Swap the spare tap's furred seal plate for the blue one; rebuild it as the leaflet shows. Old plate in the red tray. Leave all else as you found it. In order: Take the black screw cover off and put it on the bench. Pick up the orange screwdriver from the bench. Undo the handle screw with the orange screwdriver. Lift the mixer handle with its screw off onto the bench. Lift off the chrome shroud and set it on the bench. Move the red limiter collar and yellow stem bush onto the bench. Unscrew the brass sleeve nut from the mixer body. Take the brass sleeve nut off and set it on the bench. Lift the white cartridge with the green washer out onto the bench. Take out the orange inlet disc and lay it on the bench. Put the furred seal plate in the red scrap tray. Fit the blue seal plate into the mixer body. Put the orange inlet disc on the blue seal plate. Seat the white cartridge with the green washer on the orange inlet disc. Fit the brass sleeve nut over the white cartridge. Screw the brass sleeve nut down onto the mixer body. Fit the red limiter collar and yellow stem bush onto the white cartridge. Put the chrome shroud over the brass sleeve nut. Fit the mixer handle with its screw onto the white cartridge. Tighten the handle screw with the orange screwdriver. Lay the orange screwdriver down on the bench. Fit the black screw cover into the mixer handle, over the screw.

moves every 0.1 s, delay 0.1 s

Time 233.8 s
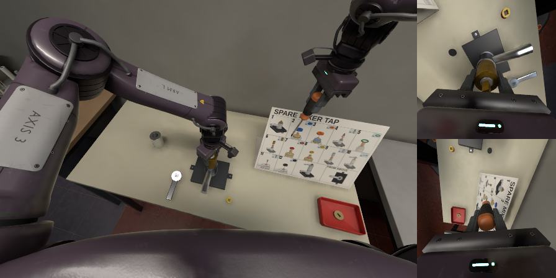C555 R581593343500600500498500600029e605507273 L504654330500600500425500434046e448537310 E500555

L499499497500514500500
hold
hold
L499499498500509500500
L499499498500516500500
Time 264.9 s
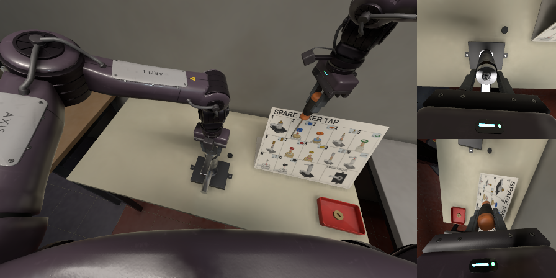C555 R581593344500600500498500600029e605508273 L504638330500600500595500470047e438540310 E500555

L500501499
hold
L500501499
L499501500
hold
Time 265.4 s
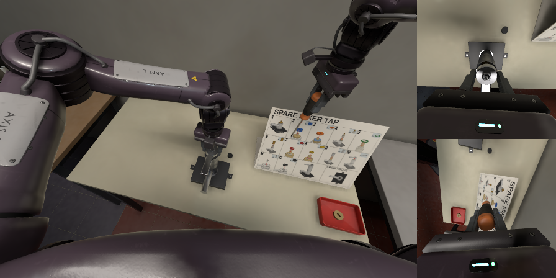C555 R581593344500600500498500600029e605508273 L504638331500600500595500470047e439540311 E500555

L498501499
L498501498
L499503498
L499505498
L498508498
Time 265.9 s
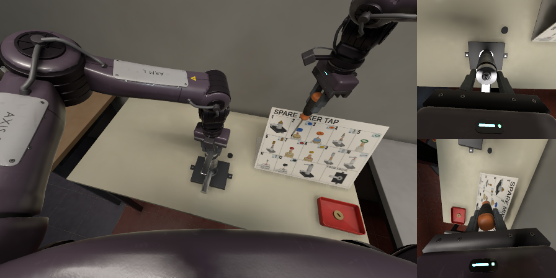C555 R581593344500600500498500600029e605508273 L504638331500600500595500470047e438540311 E500555

L498510498
hold
L498508498
hold
hold
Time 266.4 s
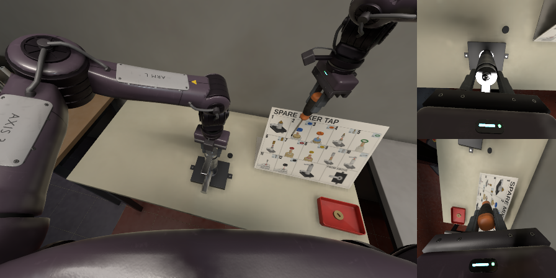C555 R581593344500600500498500600029e605508273 L504641330500600500595500470047e438542310 E500555

hold
hold
hold
hold
hold
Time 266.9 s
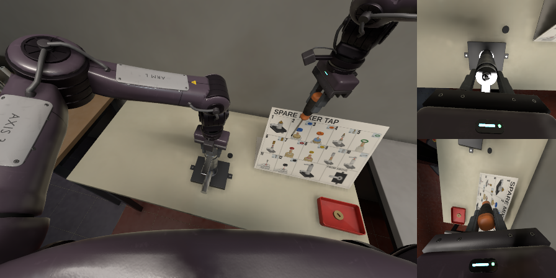C555 R581593344500600500498500600029e605507273 L504641330500600500595500470047e438542311 E500555

hold
hold
L498499499500500500513
hold
hold
hold
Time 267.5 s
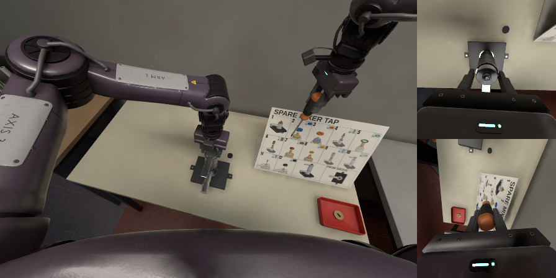C555 R581593343500600500498500600029e605507273 L504641330500600500595500470060e438542311 E500555

hold
hold
R494497498500498500500
R486493496500495500500
R474490494500490500500 L499495499
R460491491500486500500 L499486498
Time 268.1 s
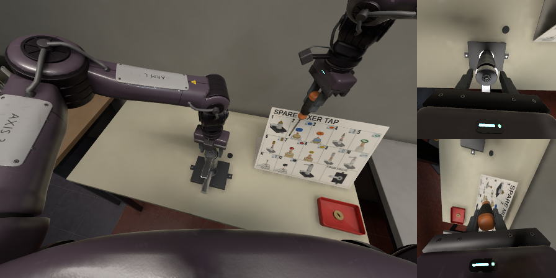C555 R577591343500600500492500600029e604507273 L504640330500600499595500470060e438542311 E500555

R450492489500483500500 L496479498
R448494489500482500500 L492476498
R447496489500482500500 L482476499500499500500e486479494
R448498489500482500500 L465479498e472473489
R448498489500482500500 L452482498500499500500e460481486
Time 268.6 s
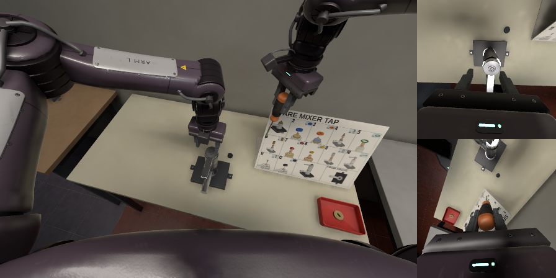C555 R551588338501600500460501592029e595502277 L498629330500600500596500470060e434535309 E500555

R447498489500482501500 L446486497500498500500e455490484
R447499489500482501500 L445488497e456493481
R448500490500482500500 L446489498500499500500e458494478
R449502490500482500500 L447489498
R450503489501482501500 L446491497500499501500
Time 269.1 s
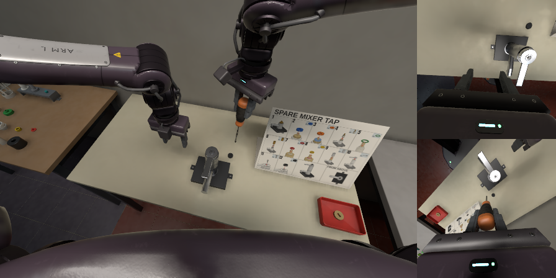C555 R523588333501600500431501573029e581499284 L469622330501600500596499473060e410527298 E500555

R456505490501484501500 L446493497500498501500
R468508493500488501500 L448494498
R482511495500492501500 L455497498500499501500
R495512497 L469502498
R502509499 L484504499e493502493
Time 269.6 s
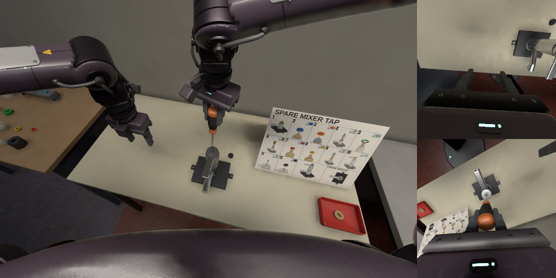C555 R505593330500600500416500555029e568500290 L442619329500600500597500475060e391529283 E500555

L495502499e499500499
R503501499 Le501499501
hold
R500499498
hold
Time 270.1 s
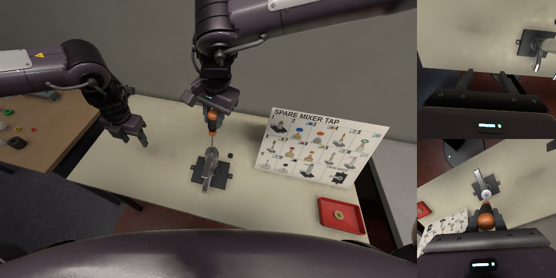C555 R505595330500600500416499555029e567501291 L439621329500600500597500475060e388529280 E500555

hold
hold
hold
hold
hold
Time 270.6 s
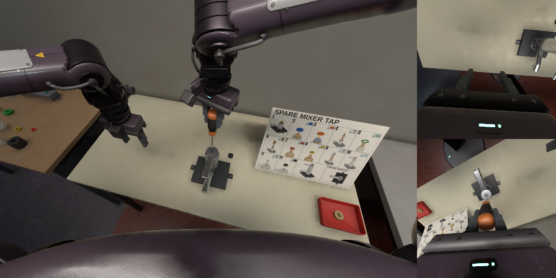C555 R505595330500600500416500555029e567501291 L439621329500600500597500475060e388529280 E500555

R502499499 L502498498
L503498498
hold
hold
hold
R501502498
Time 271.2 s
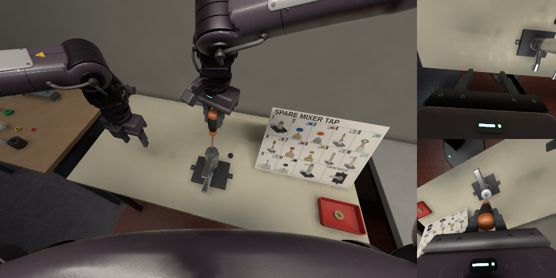C555 R505595330500600500416500555029e568501291 L440620329500600500597500475060e388529281 E500555

R502504498
R502506498
R502507498
hold
R501502499
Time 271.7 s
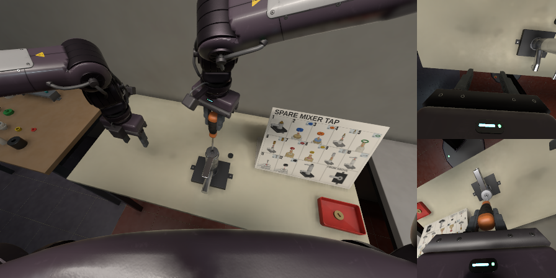C555 R505598330499600501416499555029e568502292 L440620329500600500597500475060e388529281 E500555

hold
hold
R501502499499523500500
R501502499499547500500e501510509
R501502498500556500500
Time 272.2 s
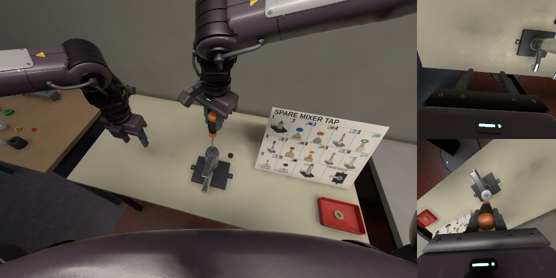C555 R505598330500600500432500573029e568503293 L440620329500600500597500475060e389529281 E500555

R501502498500556500500
R501502498500556500500
R501502498500557500500
R501502498500557501500e499506504
R501502499499556501500e498502502
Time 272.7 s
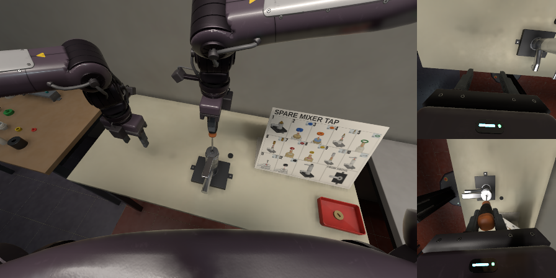C555 R505598330500600501532499595029e570509297 L440620329500600500597500475060e388529281 E500555

R501502499500556500500e497501501
R500502498500557500500e497502501
R500502499500557500500e498501501
R501502499500556501500e498502502
R501502499500556501500e499502502
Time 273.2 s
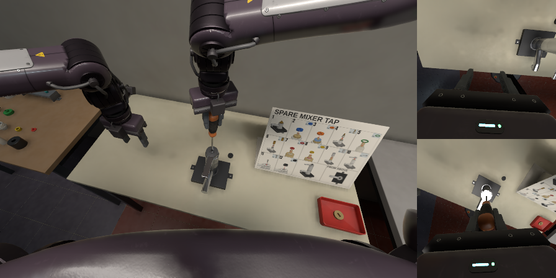C555 R505598330501600500598499518029e569509297 L440620329500600500597500475060e388529281 E500555

R501502499500557501500e499504503
R501502499500557501500e499503502
R501502499500556500500e499503502
R501502499500556500500e499502502
R501502499500556501500e500503502
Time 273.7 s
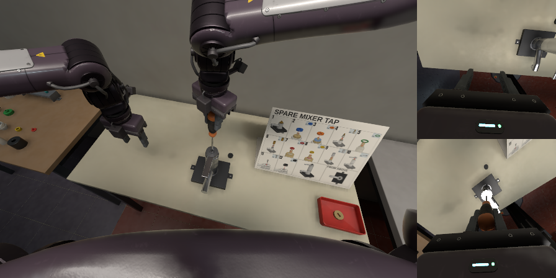C555 R505598331501600500563500423029e569509297 L440620329500600500597500475060e388529281 E500555

R502502499500557501500e500502501
R502502499500556501500e499500500
R502502499500556500500e499502502
R501502499500557500500e499502502
R501502499500557500500e500503502
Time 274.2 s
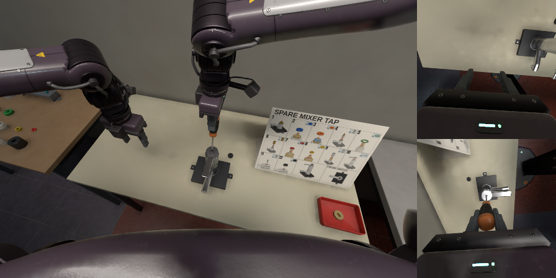C555 R505598331500600500463500407029e570509297 L440620329500600500597500475060e388529281 E500555

R502502498500552500500
R502502498500533500500
R502501499
R502495499500499500500
R501489499500494500500
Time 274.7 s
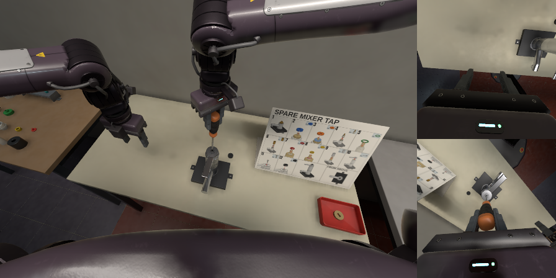C555 R505598330500600500417500445029e571511298 L440620329500600500597500475060e388529281 E500555

R501490498500490500500
R501496498500483500500
R501499499500466500500
R501499499500451501500
R500499499500444501500
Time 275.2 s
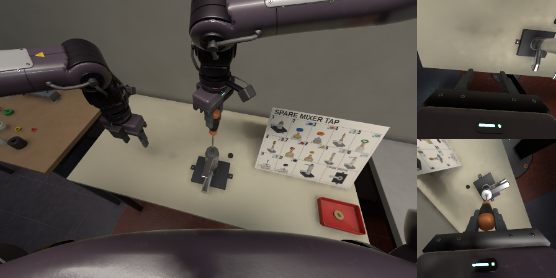C555 R505595331500600499447500415029e570508296 L440620329500600500597500475060e388529281 E500555

R501500499501442500500e492488492
R501499498501442500500
R500498498500442500500e491487491
R500499498500442500500
R501500498500442500500e491488490 L501500499
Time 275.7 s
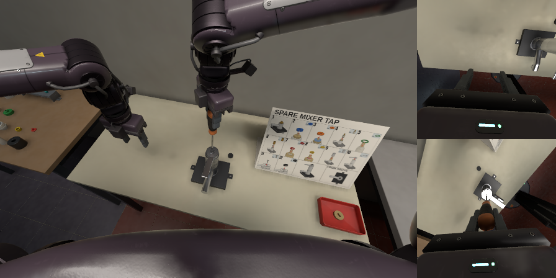C555 R504595330500600500552499414029e567502292 L440620329500600500597500475060e388529281 E500555

R501499498500442501500
R501499499500442501500
R501499498501442500500e488488489
R502499498501442500500
R502499498500442500500
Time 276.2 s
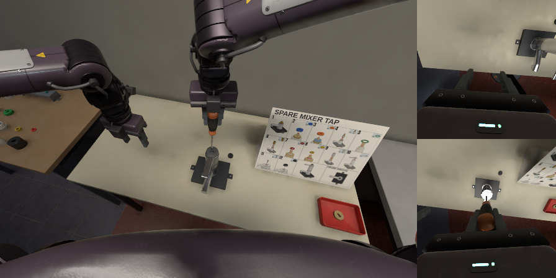C555 R504595330500600500600500509029e562495285 L440621329500600500597500475060e388529281 E500555

R501499498500442500500e493497495
R501499498500442500500e498500500
R502499499500442500500e499501502
R502499499500442501500e498500500
R502499498500442500500e498500500
